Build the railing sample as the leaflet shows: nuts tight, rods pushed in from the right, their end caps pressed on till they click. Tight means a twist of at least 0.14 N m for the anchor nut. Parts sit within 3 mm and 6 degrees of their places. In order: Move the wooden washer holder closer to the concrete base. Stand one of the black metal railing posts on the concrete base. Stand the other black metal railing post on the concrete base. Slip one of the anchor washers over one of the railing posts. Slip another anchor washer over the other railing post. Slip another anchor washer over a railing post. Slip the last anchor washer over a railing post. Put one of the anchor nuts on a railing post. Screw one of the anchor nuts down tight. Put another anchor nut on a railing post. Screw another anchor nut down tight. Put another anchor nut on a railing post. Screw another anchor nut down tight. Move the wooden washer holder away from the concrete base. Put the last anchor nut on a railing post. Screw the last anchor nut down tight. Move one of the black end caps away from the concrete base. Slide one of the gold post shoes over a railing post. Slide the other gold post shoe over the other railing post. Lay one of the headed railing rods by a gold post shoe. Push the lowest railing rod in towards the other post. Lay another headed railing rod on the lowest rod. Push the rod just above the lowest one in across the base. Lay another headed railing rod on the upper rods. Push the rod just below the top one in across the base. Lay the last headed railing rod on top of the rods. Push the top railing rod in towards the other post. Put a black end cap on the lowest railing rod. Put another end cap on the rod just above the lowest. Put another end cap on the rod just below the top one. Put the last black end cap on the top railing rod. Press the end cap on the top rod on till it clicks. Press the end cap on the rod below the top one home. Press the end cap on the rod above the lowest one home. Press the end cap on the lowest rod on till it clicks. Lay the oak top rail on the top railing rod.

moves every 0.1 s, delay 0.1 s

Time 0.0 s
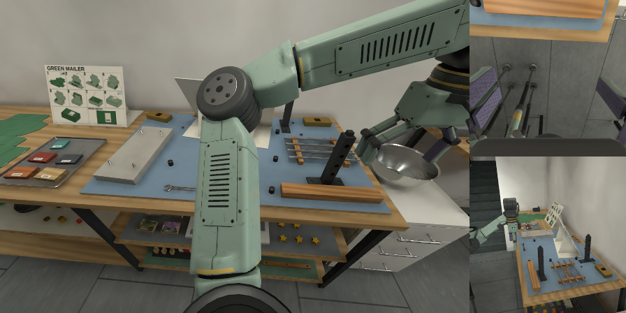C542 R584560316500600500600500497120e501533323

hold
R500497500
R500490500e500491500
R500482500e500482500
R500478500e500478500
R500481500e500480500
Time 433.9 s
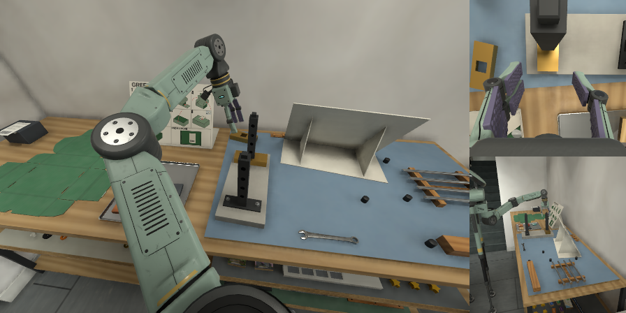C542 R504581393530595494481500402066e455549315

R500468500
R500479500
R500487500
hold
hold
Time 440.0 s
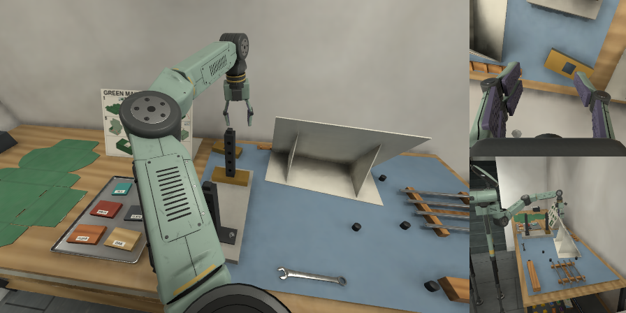C542 R506586401506600502400506501070e466542319

R501509502502517503500
R501509503501518504500
R501509503501518504500
R501510502501518504500
R500510502501517504500
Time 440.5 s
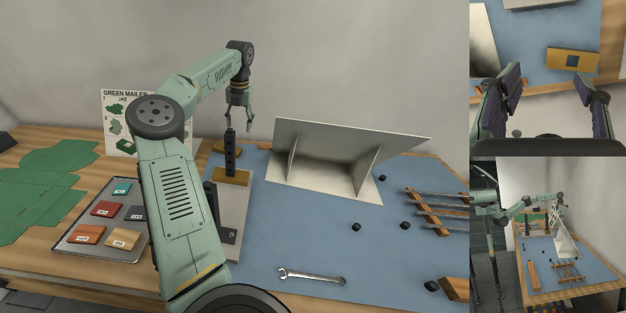C542 R507591402500600503406499534070e467544320

R501509502501517504500
R501509502501517504500
R501509502500518504500
R501509502500518504500
R501510502500518504500
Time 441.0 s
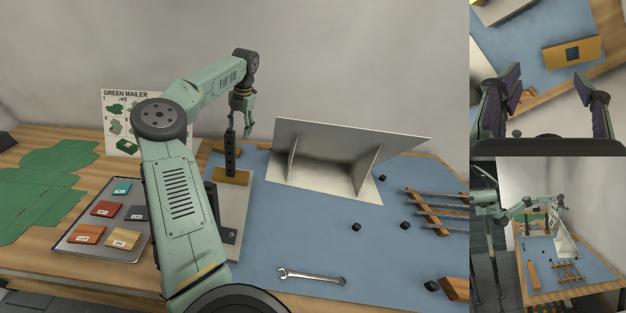C542 R507596403494600505423492563070e468546321

R500510502500517504500
R501510503499517504500
R501509502499517504500
R500509502499517504500
R500509502499517504500
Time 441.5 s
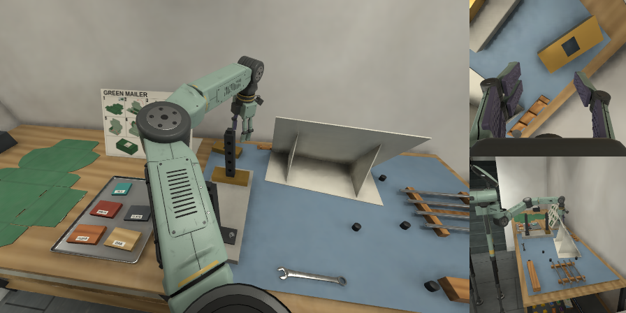C542 R508601404489599507446488583070e468548323

R501510502499518505500
R501510502499517505500
R501509502498517504500
R501509501497517504500
R500509501498517505500
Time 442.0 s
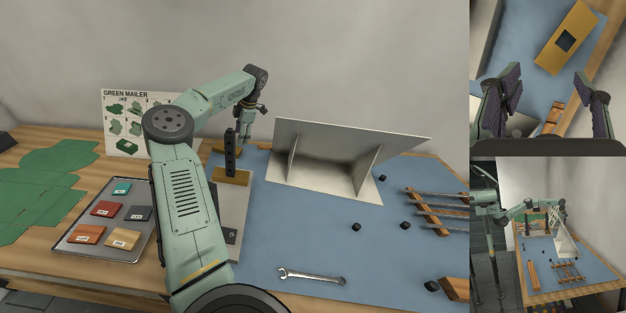C542 R508606405483598509480488597070e470550324

R500510502498518505500
R500510502497517505500
R501510502497517505500
R501509501497517505500
R501509501497517505500
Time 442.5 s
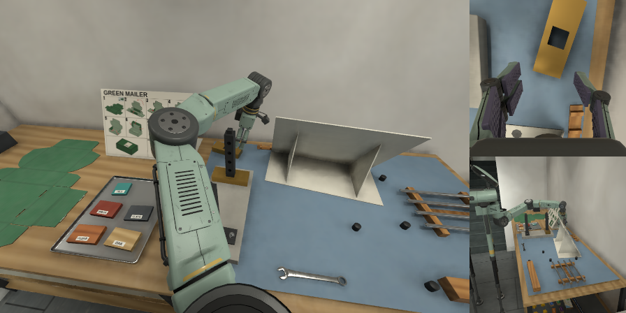C542 R508612406476597510514493599070e471552325

R500509502497516505500
R500508501497514504500
R500506501498510503500
R500503501499506502500
hold
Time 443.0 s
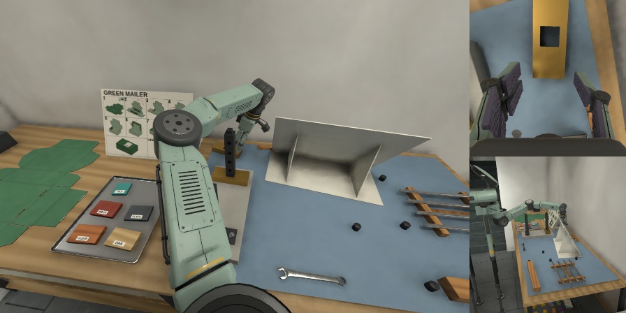C542 R508616407472595512539500592070e472554326

R500500500
R500500500500500500500
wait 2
Re503491498
Re507481496
Re510476495
R501500499e512476495
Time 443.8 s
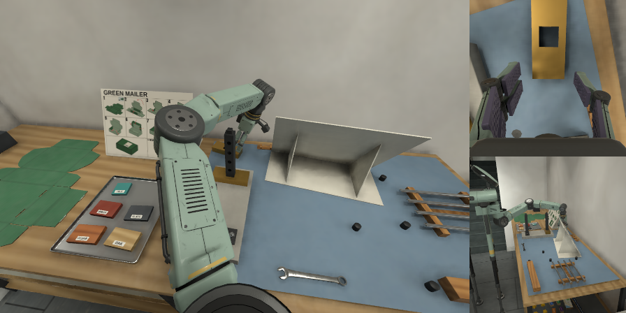C542 R508616407472595512540500592070e474550326

Re513477494
Re515479495
Re515481495
R500499501
hold
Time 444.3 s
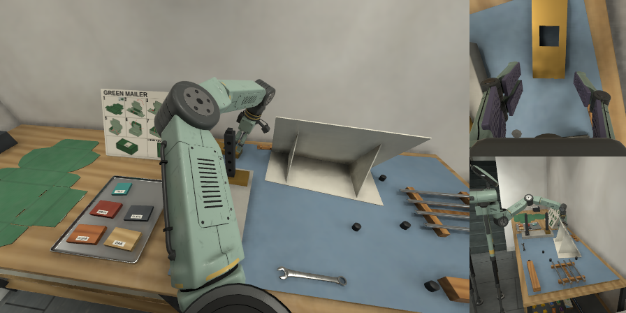C542 R509616407472595512540500592070e481538323

hold
hold
R500501500
R499505500
R498511501e496508503
R497518502e492515505
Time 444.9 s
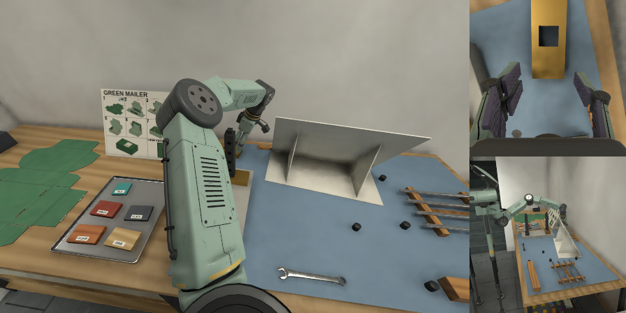C542 R508617407472595512540500592070e482538323

R496522502500501500500e490520507
R496520502e490520506
R497516502e491518504
R498511501e493514503
R498507501e495509502
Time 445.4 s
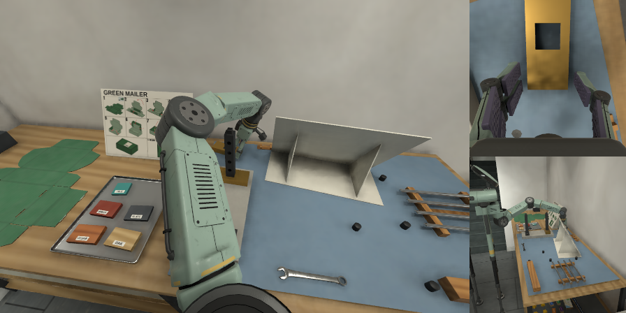C542 R507627408472595513541500591070e477548326

Re497505501
hold
hold
R500500500500500500460
R500500500500500500460
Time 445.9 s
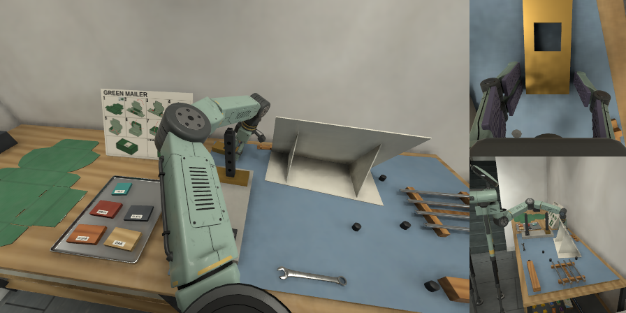C542 R506629408472595513541500591070e476550326

R500500500500500500460
R500500500500500500460
R500500500500500500460
R500500500500500500490
R500500500500500500490
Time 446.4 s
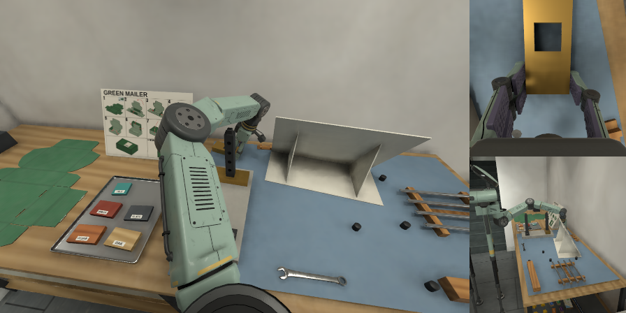C542 R506629408472595513541500591053e476550326

R500500500500500500490
hold
hold
hold
hold
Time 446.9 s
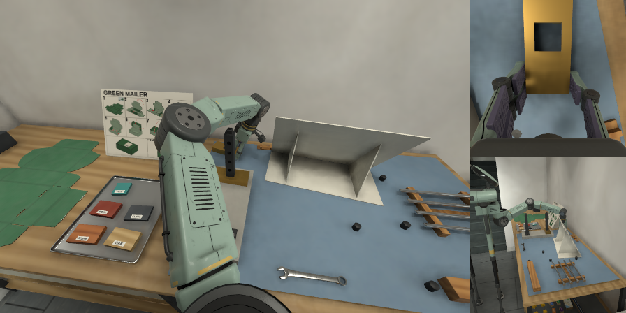C542 R506629408472595513541500591053e476550326

R500493500
R500484500
R500473498502500500500e493492495
R500465496505500500500e484494492
R499457495509499500500e477494488
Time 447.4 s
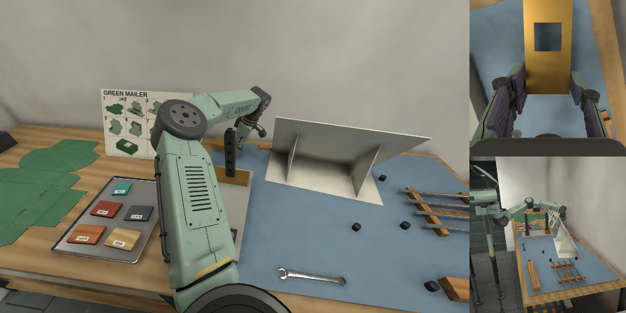C542 R506620408472595515541498591053e474548325

R499452493511499499500e473495486
R499450492512500499500e473498486
R498450492513500499500e477498487
R498449492513500499500e480498487
R499448492513500499500e483494486
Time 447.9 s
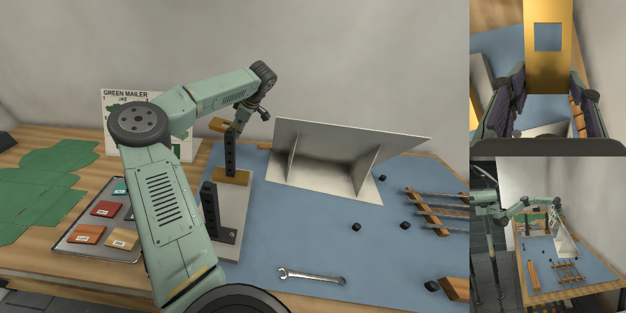C542 R506596404474590534540479589053e460546318

R499450491512500499500e485496488
R499450490512500499500e487493487
R498452490512500498500e489490486
R499454490512500498500e490496490
R499461491510500498500e491499493
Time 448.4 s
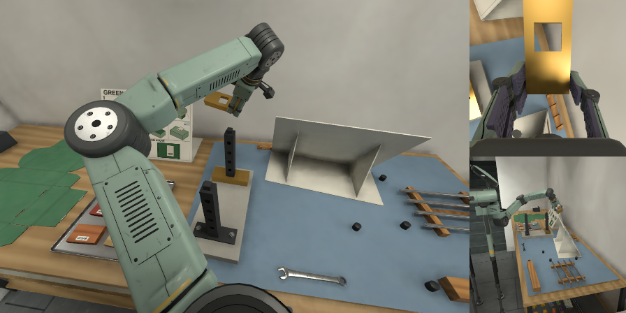C542 R505565398477579556539455580053e452542310

R499471492508500499500e494496493
R499480494506500500500
R499488496503500500500
R500495498
hold
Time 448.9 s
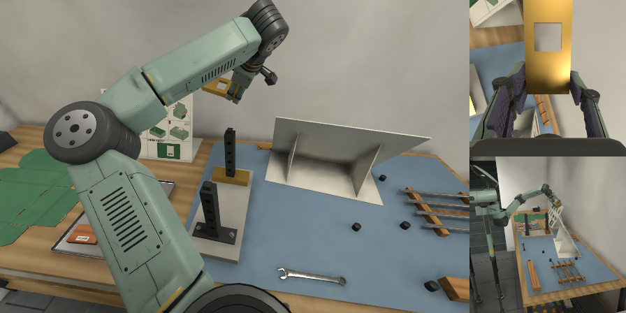C542 R504553395478573565538445575053e449541306

R500499500501500500500
hold
R500500500
hold
B499498500
B497495500
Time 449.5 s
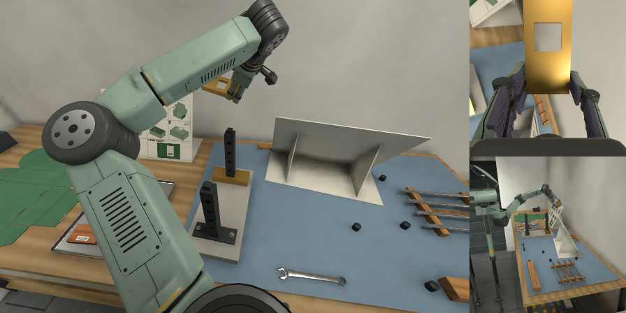C542 R504553395479573565538445574053e448540306

B496492500
B494488500
B493484500
B491480501
B489477501
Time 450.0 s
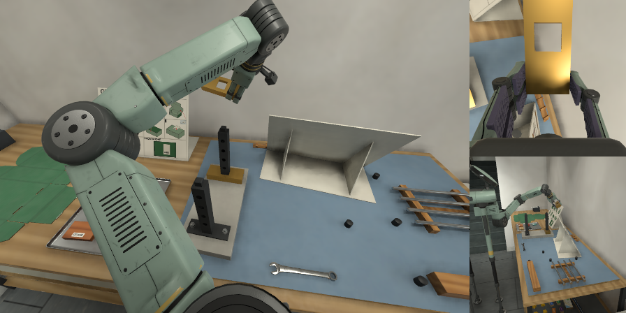C542 R504553395479573565538445574053e447541307

B488474500
B487472500
B486469501
B485467501
B483464500
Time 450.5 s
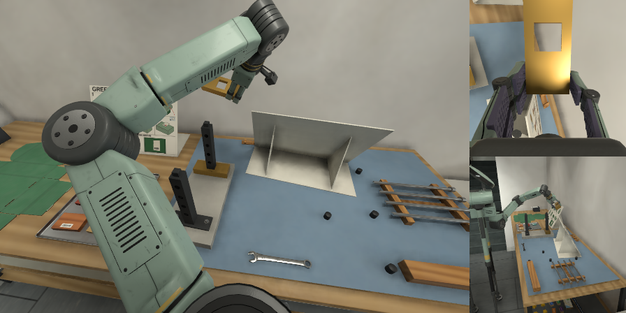C542 R504553395479573565538445574053e447540307

B482463500
B481460501
B481459501
B481457501
B480456501
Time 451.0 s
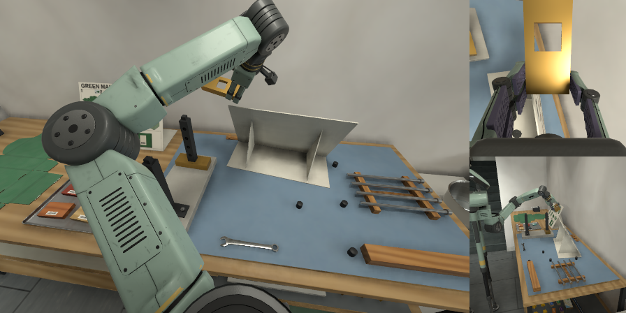C542 R504553395479573565538445574053e446540307

B480456500
B480457500
R500500500 B480457501
B480456501
B479456501
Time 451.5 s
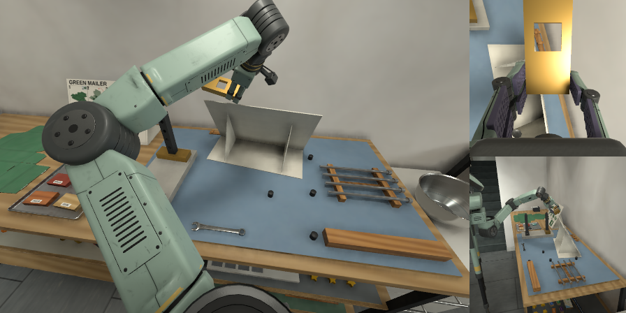C542 R505553395479573565538445574053e446540307

B480457501
B480458501
B482460500
B482462500
B483464501
